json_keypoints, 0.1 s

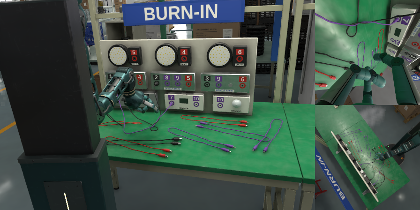R 420 -212 127, 35 -64 -68, 20 -66 72, 37, tips 0 30 106, 22 13 153, -22 13 153. Base. Camera -819 -360 676, 92 9 -39, 7 -100 -7
{"arm": {"points": [377.5, -134.8, 208.5, 414.1, -192.7, 105.9, 425.8, -230.4, 147.2], "thumb": [0.0, 29.8, 106.0], "index": [22.4, 12.9, 152.5], "middle": [-21.7, 12.5, 152.7]}, "base": [0.0, 0.0, 0.000]}

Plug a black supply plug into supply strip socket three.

{"arm": {"points": [366.2, -172.1, 193.0, 386.0, -235.0, 88.7, 392.3, -274.9, 129.9], "index": [22.5, 12.8, 152.4], "middle": [-21.8, 12.3, 152.8]}, "base": [-0.1, 0.0, 0.000]}
